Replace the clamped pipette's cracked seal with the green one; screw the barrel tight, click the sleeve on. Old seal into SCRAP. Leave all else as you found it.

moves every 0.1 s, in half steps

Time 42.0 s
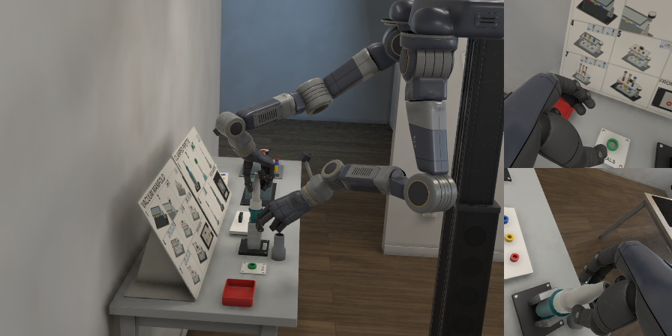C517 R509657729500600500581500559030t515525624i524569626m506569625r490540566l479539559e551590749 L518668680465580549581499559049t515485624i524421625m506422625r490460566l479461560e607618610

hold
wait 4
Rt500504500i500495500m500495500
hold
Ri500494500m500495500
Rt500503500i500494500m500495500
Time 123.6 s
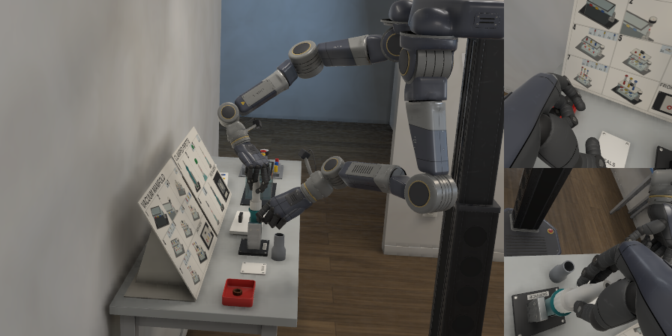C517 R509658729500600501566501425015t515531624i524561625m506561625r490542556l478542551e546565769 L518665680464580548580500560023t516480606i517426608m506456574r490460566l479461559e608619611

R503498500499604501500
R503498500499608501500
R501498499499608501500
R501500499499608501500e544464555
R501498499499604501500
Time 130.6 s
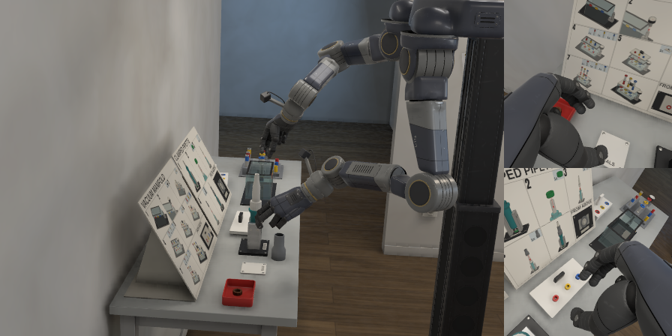C517 R518635754473596488472505596037t515521624i524572625m506573625r490540566l478539560e571566797 L518665681464580548580500560051t515486624i524421626m506420625r490460566l478461560e608619611

R533494575493478522500 L515514519501508501500
R533494575493478522500e646478557 L525524540504514502500
R533492575493478525500e662486540 L534534556504520502500
R533492575493478525500e660480520 L540542566505524503500
R531492574492480524500e644472502 L540544569505526503500
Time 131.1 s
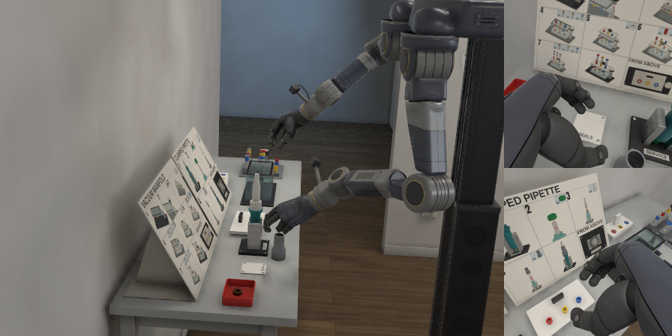C517 R526633775457586474451502587037t515521624i524572625m506573625r490540566l478539560e611559810 L526674695472578556589500545051t515486624i524421626m506420625r490460566l478461560e606619613

R526494562492482521500e615476491 L535538557504522502500
R519496545495486515500e580488487 L525528540504516502500
R511498525498494510500e543496491 L514514522503510500500
R504498507e519500497 L507504507
R500498500500500500500e504502499
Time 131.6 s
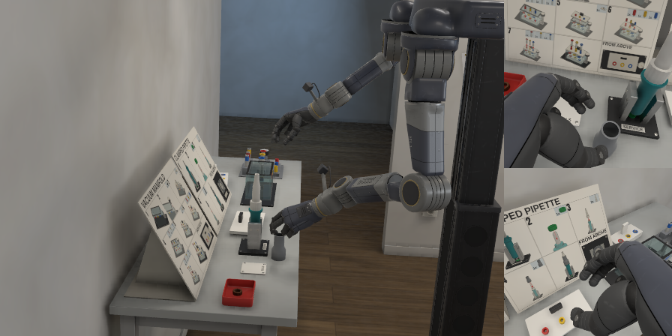C517 R529633783451581467444500583037t515521624i524572625m506573625r490540566l478539560e630556808 L531680703477576561594499535051t515486624i524421626m506420625r490460566l478461560e605620616

hold
hold
L498514507t500498500i500501500m500501500
L493530517t500494499i500503499m500503499r500500498l501499498
L490540525t500499500i500501500m500501500r500500499l501500500
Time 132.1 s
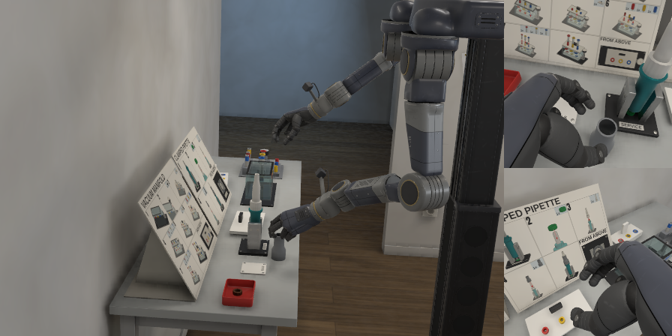C517 R529633783451581467444500583037t515521624i524572625m506573625r490540566l478539560e631556808 L530684706478576561594499535046t515483624i524423625m506421625r490460566l479461559e605621620

L489544526500500503500t500495500i500503500m500503500r500500499l501500499
L492540524t500499500r500500501l500500501
R503498497 L495530518500500500500t500497500i500502500
L498516507t500501500
L500504500m500501500
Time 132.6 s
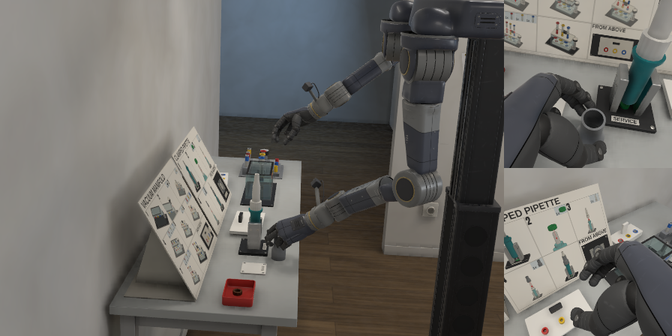C517 R529633783451581467444500583037t515521624i524572625m506573625r490540566l478539560e631556808 L528693712477576561594500535042t516481624i524424625m506424625r490460566l479461560e605622631

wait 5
L500498497
hold
hold
L501498499
hold
Lt500495500i500505500m500505500
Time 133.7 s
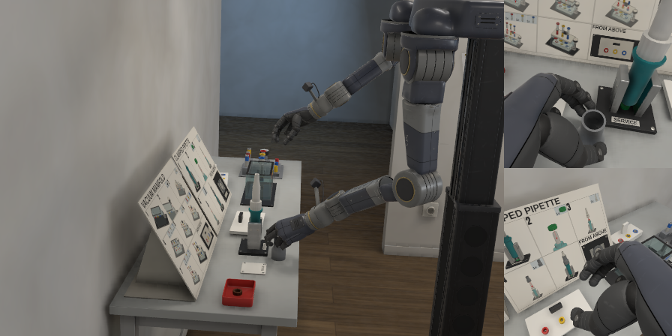C517 R529633783451581467444500583037t515521624i524572625m506573625r490540566l478539560e631556808 L528692712477576561594500535043t515482624i524424625m506424625r490460566l479461560e605622632

hold
Li500505500m500505500
Lt500496500i500505500m500505500
Lt499496500i500505500m500505500
Li500505500m500505500
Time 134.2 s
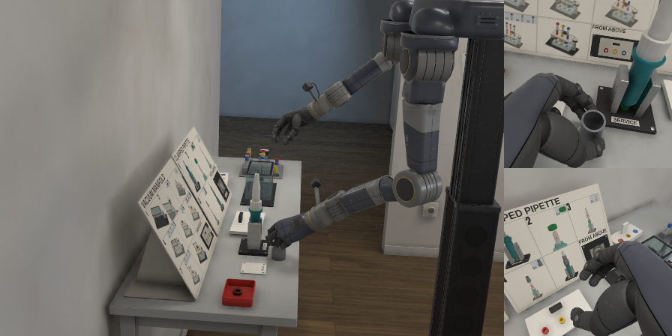C517 R529633783451581467444500583037t515521624i524572625m506573625r490540566l478539560e631556808 L528692712477576561594500535029t515476624i524432625m506432625r490460566l479461560e605622632

Lt500496500i500505500m500502500
Lt500499500i500501500
Lt501493499i500502499m500503499r500500499l500500499
Lt501488497i499505498m500505498r500500497l500500497
Lt501485496i499507498m500507497l501500497
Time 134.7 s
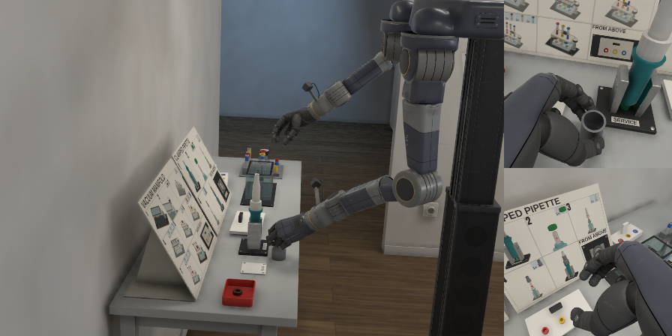C517 R529633783451581467444500583037t515521624i524572625m506573625r490540566l478539560e631556808 L528692712477576561594500535026t515474624i524434625m506433625r490460564l478461558e605622632

Lr500500497
L501490499t501486496i499508498m500508497r500500497l501499498
L501474499l501500498
L501456499r500500497l500500498
L503444497r500500497l500500498
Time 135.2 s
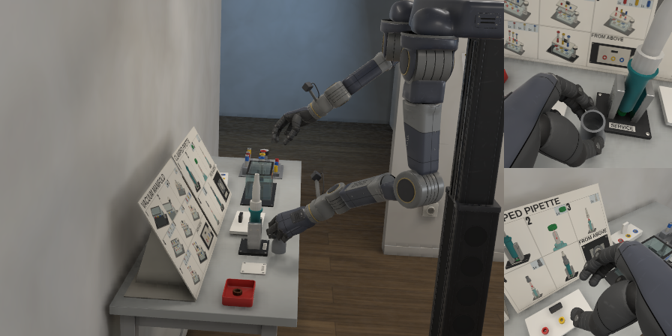C517 R529633783451581467444500583037t515521624i524572625m506573625r490540566l478539560e631556808 L528685712477576561594500535025t515474624i524435625m507434625r490460561l479460555e605622629

L503430497
L501414499m499507498r500499497l500499498
L501404499
L501400499
L501400499r499499499l500499498
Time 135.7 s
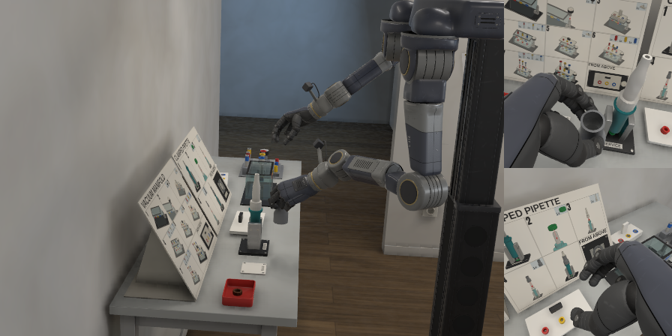C517 R529633783451581467444500583037t515521624i524572625m506573625r490540566l478539560e631556808 L528660712477576561594500535025t515474624i524435625m506434625r490459557l479459552e605621623

L500402497
L500402500
L499400501r500499499
L494406505
L485416513
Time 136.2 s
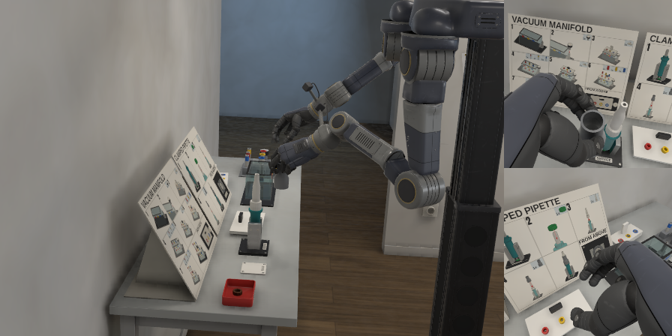C517 R529633783451581467444500583037t515521624i524572625m506573625r490540566l478539560e631556808 L527634713477576561594500535025t515474624i524435625m506434625r490458556l478459551e605622628

L470436527
L454460541e492494590
L445478549
L445494552
L453504540
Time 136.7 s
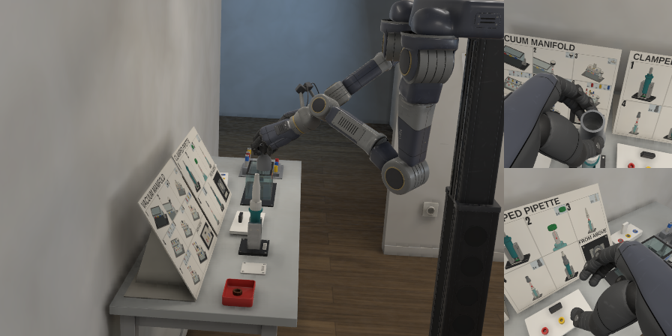C517 R529633783451581467444500583037t515521624i524572625m506573625r490540566l478539560e631556808 L513626726478576561594500535025t515474624i524435625m506434625r490458556l478459551e602619650

L470512524
L485512511
hold
hold
hold
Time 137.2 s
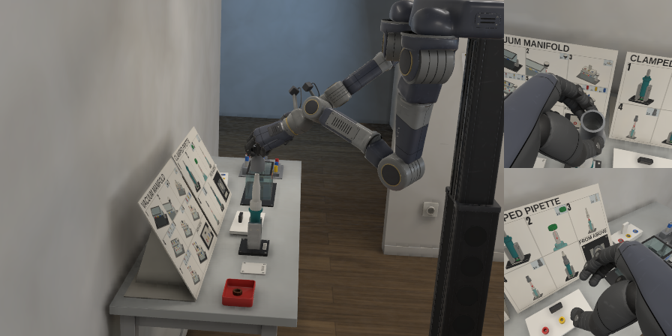C517 R529633783451581467444500583037t515521624i524572625m506573625r490540566l478539560e631556808 L510628728477576561594500535025t515474624i524435625m506434625r490458556l478459551e600618655

hold
L501520499
L500540497
L502554496
L502562496
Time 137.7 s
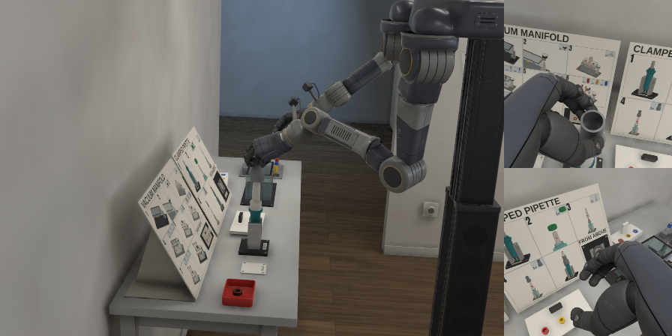C517 R529633783451581467444500583037t515521624i524572625m506573625r490540566l478539560e631556808 L509638728477576561594500535025t515474624i524435625m506434625r490458556l478459551e600619652

L503556497
L503544497
L503540497
L501540499
L501540499
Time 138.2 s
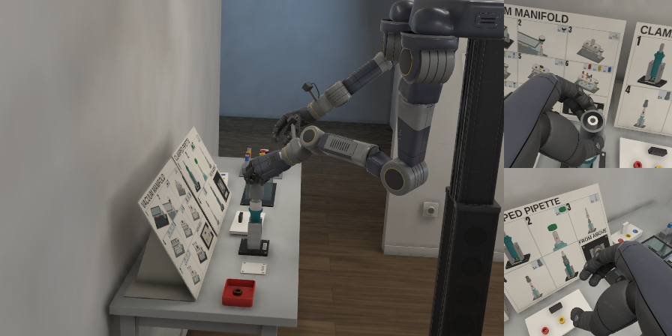C517 R529633783451581467444500583037t515521624i524572625m506573625r490540566l478539560e631556808 L509651728477576561594500535025t515474624i524435625m506434625r490458556l478459551e601620649

L502538496
L503536497
L501530499
L501518499t500486496r500499500
L503504497
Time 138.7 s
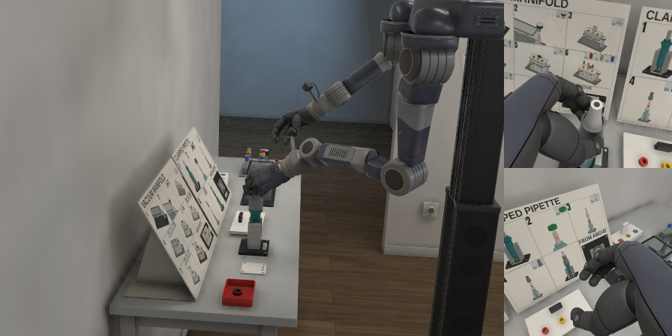C517 R529633783451581467444500583037t515521624i524572625m506573625r490540566l478539560e631556808 L509659728477576561594500535025t515474624i524435625m506434625r490457556l478459551e601620649

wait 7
Lt502477494i498511497m500512496l500500501
L503500497t504468489i497516495m500516493
L503508497t504467488m500517493
L503518497t504467487i498517494
L503526497i498518494m499517493
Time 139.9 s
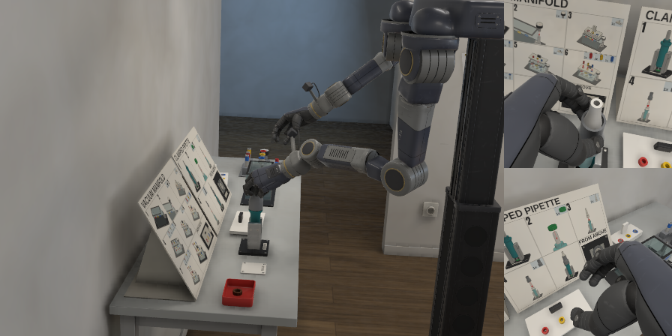C517 R529633783451581467444500583037t515521624i524572625m506573625r490540566l478539560e631556808 L509660728477576561594501535024t516473624i524435625m507434625r490457556l478459551e601620649

L504534496l500500499
L503542497
L503550497
hold
hold
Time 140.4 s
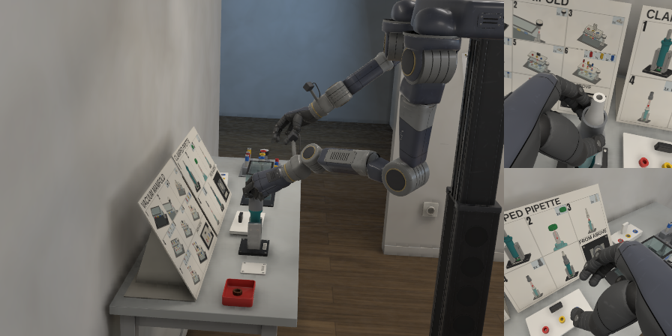C517 R529632783451581467444500583037t515521624i524572625m506573625r490540566l478539560e631556808 L509662728475574562594502535024t518473624i525435625m507434624r490457556l478459551e600620649

hold
L503524497
L503510497
L503496497
L504486499
